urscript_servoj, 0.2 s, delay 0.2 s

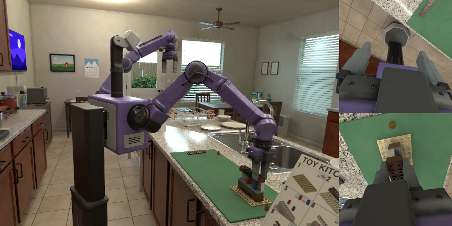R joints 154 29 -51 92 20 -58 69, 333 -642 120, 0 0 -100, -92 40 0, 30. L joints 154 -3 33 39 57 -159 95, 480 95 526, 0 0 -100, 0 -100 0, 94. Torso joints 809. Base. Camera -520 -1046 523, 65 74 -18, 75 -66 3
servoj([2.6907, 0.5022, -0.8908, 1.6136, 0.3559, -1.0171, 1.2098]) # right
rq_move(173) # right
servoj([2.6822, -0.0594, 0.5798, 0.6723, 0.9929, -2.7764, 1.6656]) # left
rq_move(0) # left
set_torso([0.809])
set_base([0.000, 0.000, 0.0000])

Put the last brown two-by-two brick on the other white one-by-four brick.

servoj([2.6881, 0.5048, -0.8903, 1.6076, 0.3570, -1.0227, 1.2115]) # right
rq_move(135) # right
servoj([2.6809, -0.0607, 0.5795, 0.6698, 0.9954, -2.7791, 1.6678]) # left
